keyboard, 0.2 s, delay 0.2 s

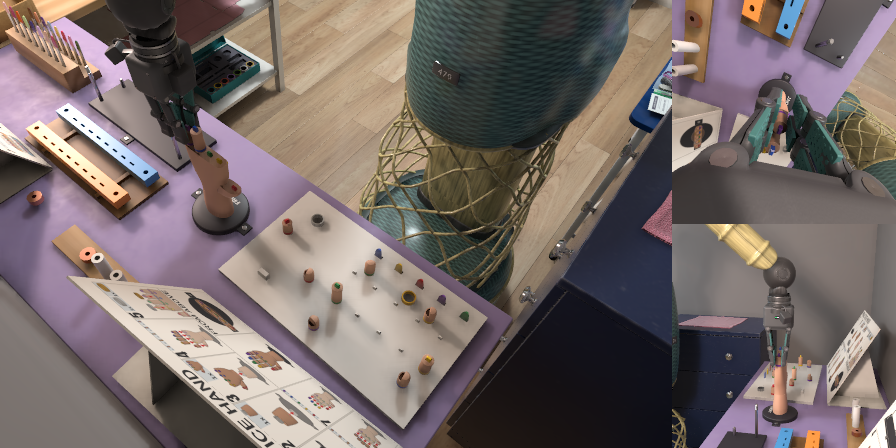R -243 608 620, 0 100 0, 54 0 84, 17. Camera 1628, 2 82 57, 100 -2 0

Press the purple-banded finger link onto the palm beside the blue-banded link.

> z13
